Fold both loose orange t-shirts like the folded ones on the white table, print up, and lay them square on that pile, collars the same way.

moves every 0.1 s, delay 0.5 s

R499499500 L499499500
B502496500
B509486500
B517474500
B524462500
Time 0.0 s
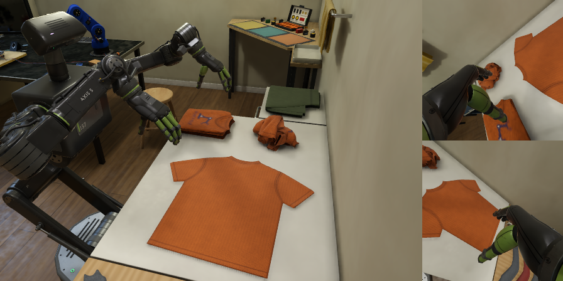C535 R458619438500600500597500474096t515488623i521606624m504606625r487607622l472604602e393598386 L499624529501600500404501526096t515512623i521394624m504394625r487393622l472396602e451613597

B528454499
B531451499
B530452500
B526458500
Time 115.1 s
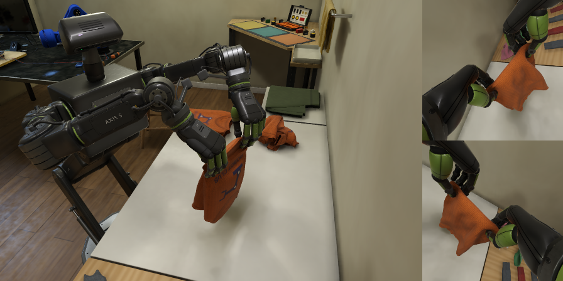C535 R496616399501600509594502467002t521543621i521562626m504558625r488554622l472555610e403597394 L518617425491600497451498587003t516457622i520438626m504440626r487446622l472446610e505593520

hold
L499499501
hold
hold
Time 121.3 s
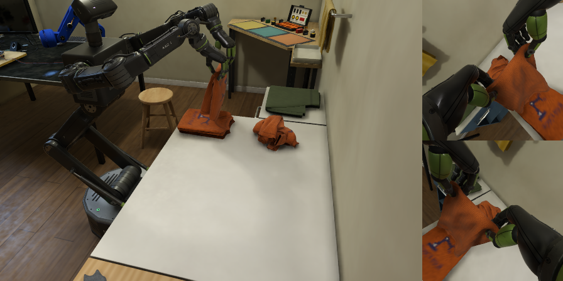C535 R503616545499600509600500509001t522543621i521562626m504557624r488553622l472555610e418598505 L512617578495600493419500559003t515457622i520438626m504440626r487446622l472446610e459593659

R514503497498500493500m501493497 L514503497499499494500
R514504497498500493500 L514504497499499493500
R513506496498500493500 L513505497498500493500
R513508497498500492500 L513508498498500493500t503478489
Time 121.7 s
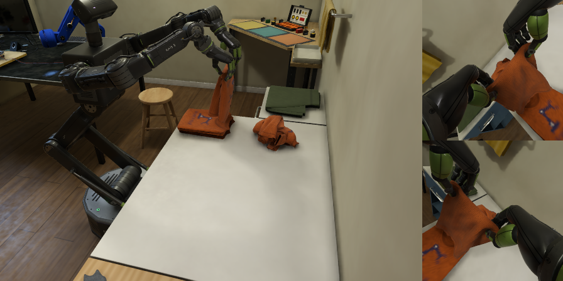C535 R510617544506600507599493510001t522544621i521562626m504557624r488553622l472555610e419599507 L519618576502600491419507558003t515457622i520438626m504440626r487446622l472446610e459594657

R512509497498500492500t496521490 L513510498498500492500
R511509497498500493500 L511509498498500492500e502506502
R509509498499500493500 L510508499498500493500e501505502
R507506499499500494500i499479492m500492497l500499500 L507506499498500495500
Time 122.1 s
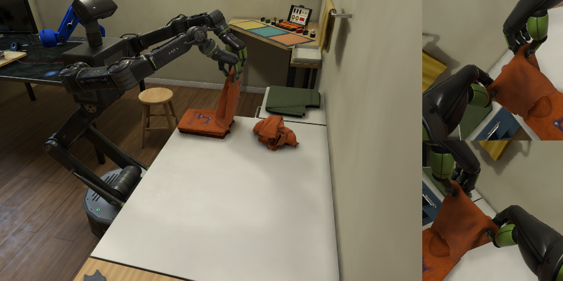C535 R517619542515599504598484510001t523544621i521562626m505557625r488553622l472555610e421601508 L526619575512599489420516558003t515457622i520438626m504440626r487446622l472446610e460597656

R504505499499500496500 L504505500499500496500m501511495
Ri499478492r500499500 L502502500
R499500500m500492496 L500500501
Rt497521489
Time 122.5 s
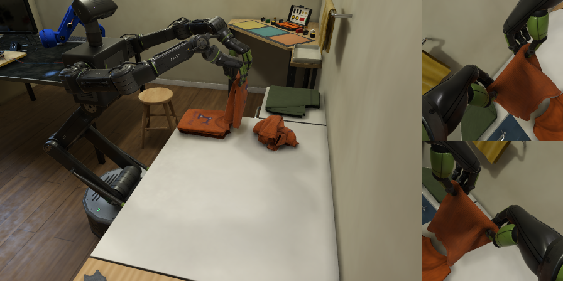C535 R524623541526597501596474511000t523545621i521562626m505557625r488553622l472555610e421605507 L532624573522597486422526557003t515457622i520438626m504440626r487446622l472446610e461600656

hold
hold
hold
hold
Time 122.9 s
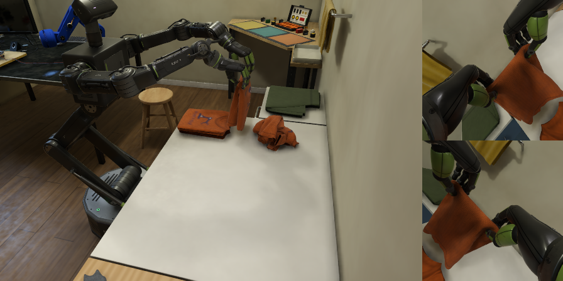C535 R527625540531595500594469511000t522545621i520563626m504557625r488552622l472554610e421608506 L535626573528595485424531557003t515457622i520438626m504440626r487446622l472446610e461601657

hold
hold
hold
hold
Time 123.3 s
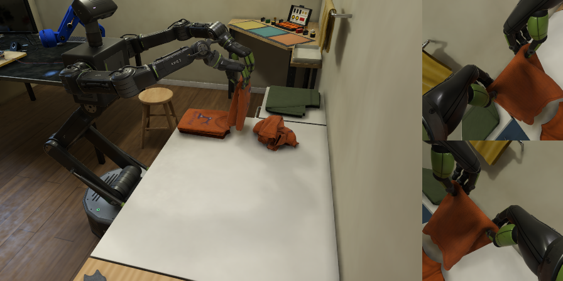C535 R527625540531595500594469511000t522545621i519563627m504557625r488552622l472554610e421608506 L535626573528595485424531557003t515457622i520438626m504440626r487446622l472446610e461601657

hold
R501501499e502498503 L501501500
R503504498500500499500 L503504500499499499500
R504506498 L504507500
R504509498499500498500 L504509500500500498500
R503510500 L503511499500500498500
R500512500499500498500 L501512500499500498500
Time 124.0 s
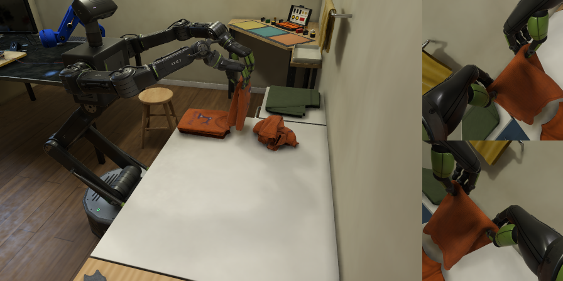C535 R527625540531595500594469511000t522545621i519563627m504557625r488552622l472554610e422607507 L535626573528595485424531557003t515457622i520438626m504440626r487446622l472446610e462602657

R497512500500500497500 L498511501499500498500
R494511501500500497500 L494511502499500497500
R490511502499500498500 L490510503500500497500
R488510503499500498500 L488509504500500498500
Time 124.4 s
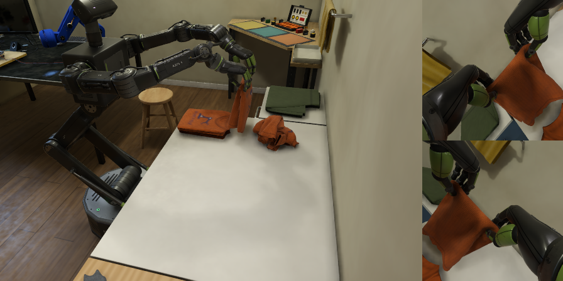C535 R529628539533594499594467512000t522545621i519563627m504557625r488552622l472554610e422609507 L537629572529594484424533557003t515457622i520438626m504440626r487446622l472446610e462603656

R486507503500500498500 L486507504499500498500
R484505504500500498500 L484506505499500498500
R481504504500500498500 L481504505500500498500e498499513
R479503505499500498500 L480504506500500498500
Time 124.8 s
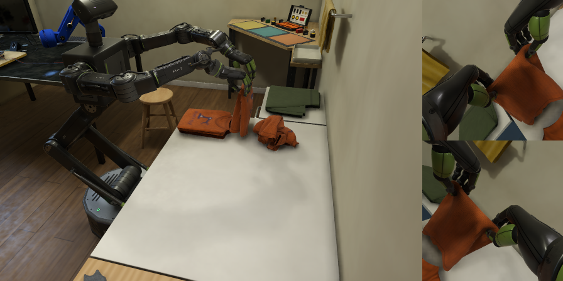C535 R529634540536593499593464512000t522545621i519563627m504557625r488552622l472554610e421612504 L537635572532593483425536556003t515457622i520438626m504440626r487446622l472446610e463606659

R479503505e490499489 L479503505
R479503505500500499500 L479504506500500499500
R479503505500500498500 L479504506499500498500
R478504505 L478504506
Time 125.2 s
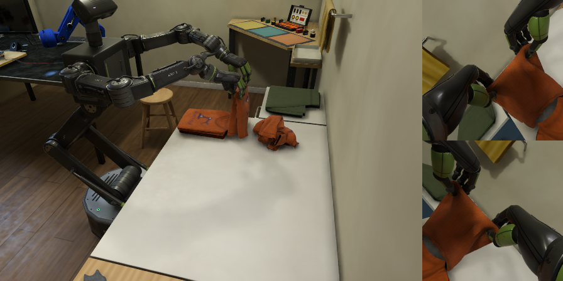C535 R523638541539592498592462512000t522545621i519563627m504557625r488552622l472554610e418615499 L532638574535592482427539556003t515457622i520438626m504440626r487446622l472446610e462608665

R478505505500500499500 L478505505500500499500
R478505505500500499500 L478505505e498500508
R479506505499500499500 L478506505500500499500e498501508
R479506505499500499500 L479506506500500498500e498504508
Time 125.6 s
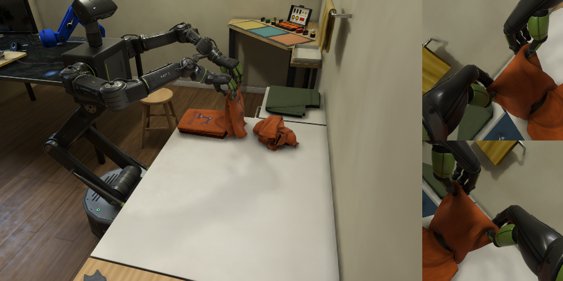C535 R515639543541591497591459513000t522545621i519563627m504557625r488552622l472554610e413615494 L524640576537591482428541556003t515456622i520438626m504440626r487446622l472446610e461608671

R480507505500500498500 L480509506500500498500e498506508
R481508505500500498500 L481508505
R482508504 L483508505499499499500
R485507503499500499500 L485507504499500499500
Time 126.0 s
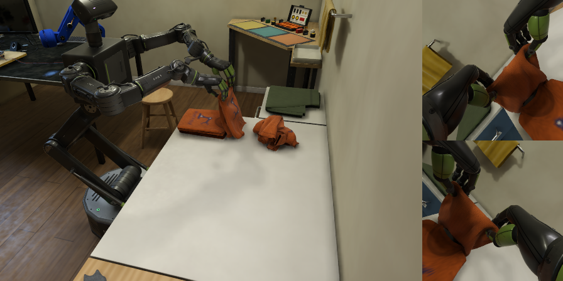C535 R506642545543590497590457513000t522545621i519563627m504557625r488552622l472554610e409617489 L515643578539590481429542556003t515456622i520438626m504440626r487446622l472446610e460610676

R488506503 L488506504500500499500
R491505502500500499500 L491504503500500499500
R495501501 L495502501
hold
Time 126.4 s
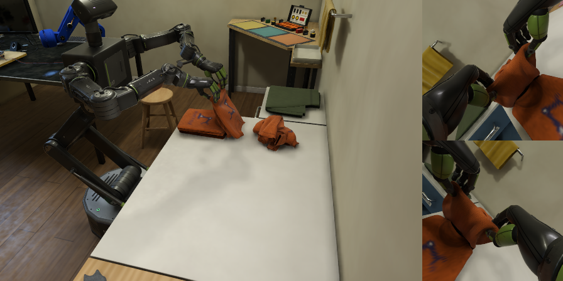C535 R498646548546589496588455513000t522545621i519563627m504557625r488552622l472554610e405620486 L506646580542589481430545555003t515456622i520438626m504440626r487446622l472446610e459611680

hold
L499499501
hold
R498499500
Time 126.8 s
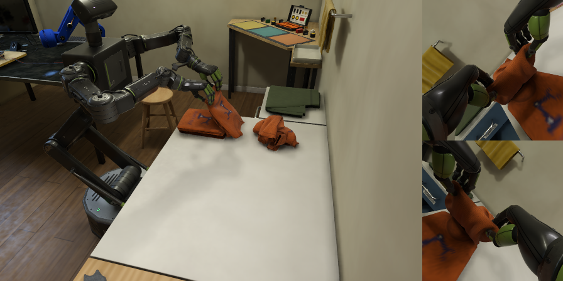C535 R493649549547588496588454513000t522545621i519563627m504557625r488552622l472554610e404622485 L502649582543588480430546555003t515456622i520438626m504440626r487446622l472446610e459614682

R496501501 L496501501
R493504501500500499500 L493504502500500499500
R490507502 L490507503500500498500
R487509503499500499500 L488508504
R485510504499500498500 L486510505499500498500
R484511504e496505498 L484512505
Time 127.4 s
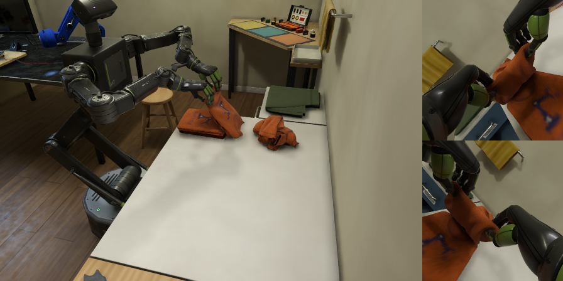C535 R492649549547588496588454513000t522545621i519563627m504557625r488552622l472554610e403623485 L501650582543588480430546555003t515456622i520438626m504440626r487446622l472446610e459614682

R484512504500500499500 L484512504
R484512504500500499500 L484512504500500499500
R484513504 L485513504e500507501
R485512503 L485512504e501504501
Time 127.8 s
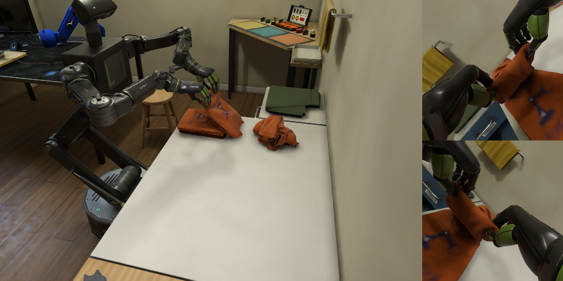C535 R488652550549587495587452514000t522545621i519563627m504557625r488552622l472554610e402626484 L497653583545587480431548555003t515456622i520438626m504440626r487446622l472446610e458618684

R485513504 L485512504
R485513504 L485513504
R486512504 L486512505
R486511503 L486512504
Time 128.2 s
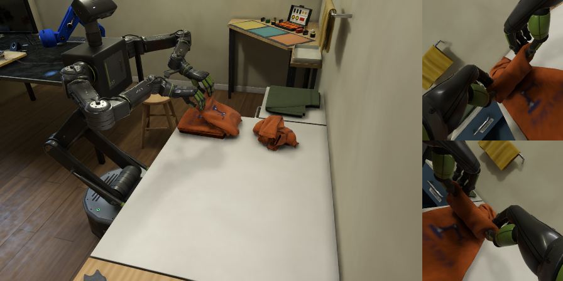C535 R483657551550586495586451514000t522545621i519563627m504557625r488552622l472554610e400628483 L491658584546586479432549555003t515456622i520438626m504440626r487446622l472446610e458621685

R486512503 L487512504
R487511503 L487511503
R487511503 L487511504
R488510503e498504500 L487511504500500501500
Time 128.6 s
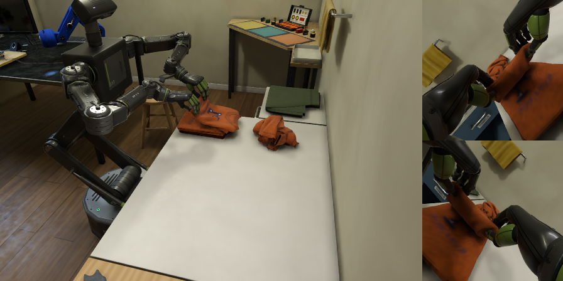C535 R477663553550586495586451514000t522545621i519563627m504557625r488552622l472554610e398632482 L485664586546586479432549555003t515456622i520438626m504440626r487446622l472446610e458624685

R489509503500500501500 L489509504
R490508503 L491507503
R492506502500500501500 L493506502501500501500
R494504501 L494505501
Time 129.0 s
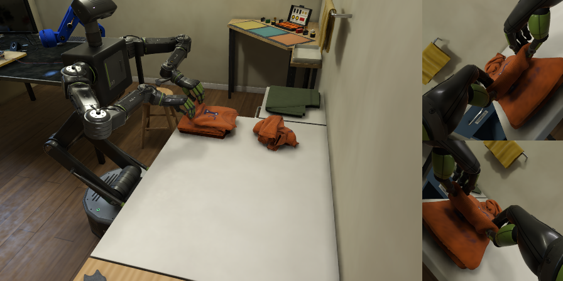C535 R471668554550586495586451514000t522545621i519563627m504557625r488552622l472554610e397636482 L480669587546586479432549555003t515456622i520438626m504440626r487446622l472446610e457628685

hold
L498500501
hold
hold
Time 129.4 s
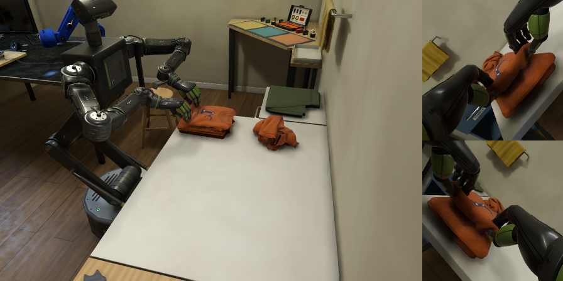C535 R466673556549587495587452514000t522545621i519563627m504557625r488552622l472554610e396639482 L475674589545587479432549555003t516457622i519438626m504440626r487446622l472446610e457631686

hold
R498500499500500501500 L498500500
R497501499 L497500499500500501500
R496500499500500501500 L496501499
R496500498t497520490 L496500499500500501500i501520493
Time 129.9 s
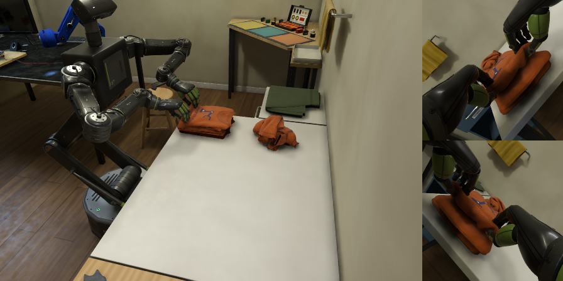C535 R466674556549587495587452514000t522545621i519563627m504557625r488552622l472554610e396639482 L474675589545587480431548555003t516457622i519438626m504440626r487446622l472446610e457632685

R497499499501500502500t495508496i501488496m500501499r499508501l498507501 L497500499501500502500t501491495i501511496m500503497r500494500l499493501
R497499500501500503500t493484503i502507499m500515501r499519501l498517502 L498499500501500503500t499515502i501492499m500488499r500484501l498482502
R497498500501500503500t493467503i502520499m500524500r500529500l500527500 L497498501501500503500t498531502i499479499m500483499r500473500l500474500e501494499
R497497501501500504500t494465502i501522499m500521500r501521499l501521499 L496497501501500504500t499534502i500477499m500478500r501479499l500479499e501493498
R496496501501500504500m500515499l500514499 L496496500501500505500l501487498e501493499
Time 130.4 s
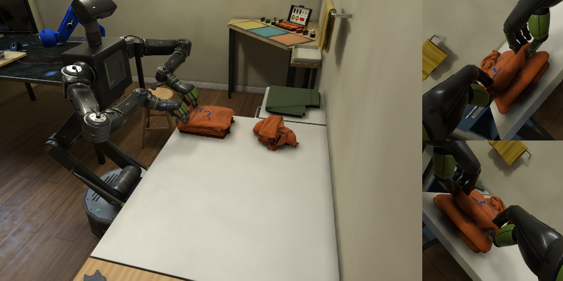C535 R465674555548588495587453514000t522545621i519563627m504557625r488552622l472554610e395639482 L473675588544588480431547555003t516457622i520438626m504440626r487446622l472446610e457632685

R496496502501500504500t499491500i500505500m500506500r500507499l501508499 L495498501501500505500t500518500i500495500r500494499l501492499e501493501
R496497502501500505500t500499500 L496497501501500504500t500505500m500498500e500496499
R496497502501500505500i500499500r500503500 L495497501501500504500t500499500e500497500
R496496501501500504500 L496496501501500504500e501493501
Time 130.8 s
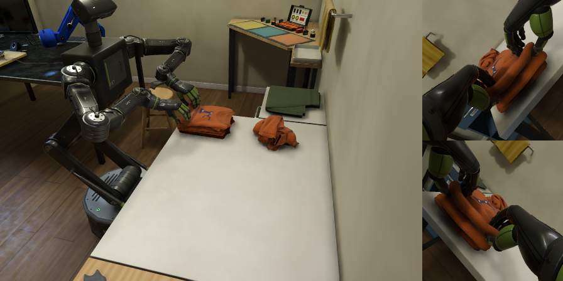C535 R464675555544590497589457513036t516524625i521575626m504575626r487575623l471576611e394638481 L472675588540590481429543555034t515474624i521425626m504426625r487425623l471424611e457631684

R495497501501500504500 L495496502501500504500t500497500e500495500
R495496501501500504500 L495496502501500505500e499496501
R496495501501500505500 L496496501501500505500e500494501
R496497501501500505500 L497497501501500504500
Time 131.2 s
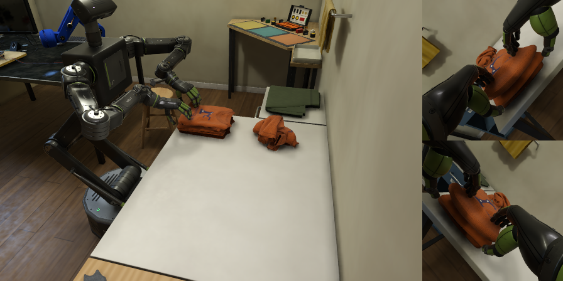C535 R462674556538593498592463512061t514509624i521585626m504584625r487585621l472587610e395636481 L470674589534593483426537556064t515494624i521415625m504415625r488416622l472413609e458629684

R496497501501500505500 L496497501501500504500
R497496501501500504500 L497495501501500505500
R498497501502500504500 L497496501501500505500
R498496501502500504500 L498496501501500504500
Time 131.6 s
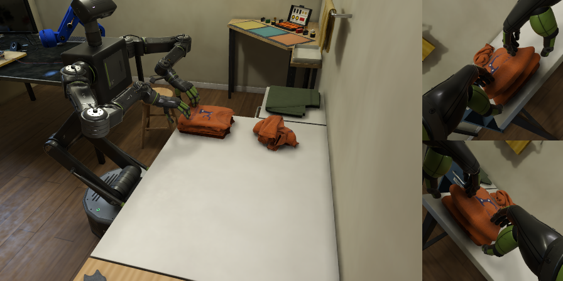C535 R460672556531595500595470512060t515509624i521584625m504584625r488585622l472587610e396633481 L468673589527595485423530557061t515491624i521415625m504415625r487416622l472413610e458626685

R498495500501501505500 L498495501501500504500
R498493500501500505500 L498493500501500504500
R499490501501500504500 L499490500501500505500
R500485500501500504500 L499485500502500505500
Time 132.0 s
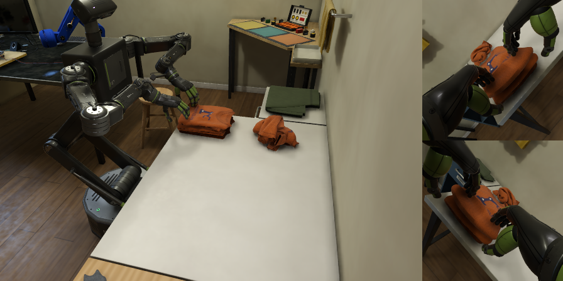C535 R458672557525597501596475511060t515509624i521584625m504584625r488585622l472587610e396632481 L467672590521597486422525557061t515491624i521415625m504415625r487416622l472413610e458624685

R500480500501500505500 L500480500502500504500
R502475500501500505500 L501475500501500504500
R504472499501500504500e503480502 L504472499501500504500e499482501
R505472499501500503500 L506472499501500504500e498480500
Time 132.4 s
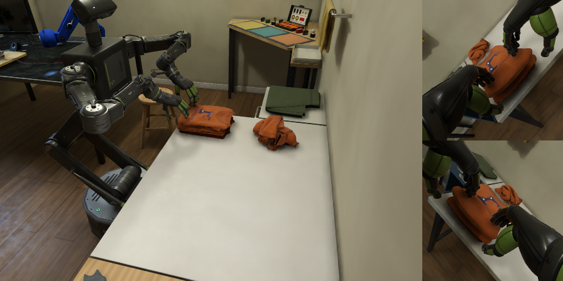C535 R458670557518598504598482511060t515509624i521584625m504584625r488585622l472587610e397629481 L466670590515598488420519557061t515491624i521415625m504415625r487416622l472413610e458622685

R505476499501500502500 L505476498
R503486499 L502486499500500501500
hold
hold
